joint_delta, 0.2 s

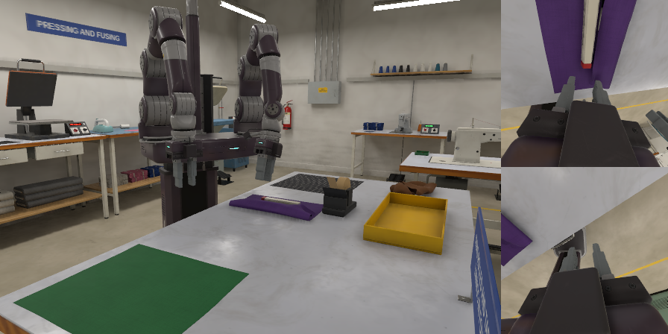R joints 1 10 28 120 0 22 -8, 347 -192 961, -1 0 -100, 13 -99 0, 32. L joints -11 8 35 120 59 15 -23, 342 82 945, 9 -24 -97, 37 -89 26, 36. Torso joints 741. Base. Camera 1305 -525 1195, -85 49 -19, 50 87 0

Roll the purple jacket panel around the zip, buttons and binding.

R487499500501494499513500 L507512487498489503507500 B500500500
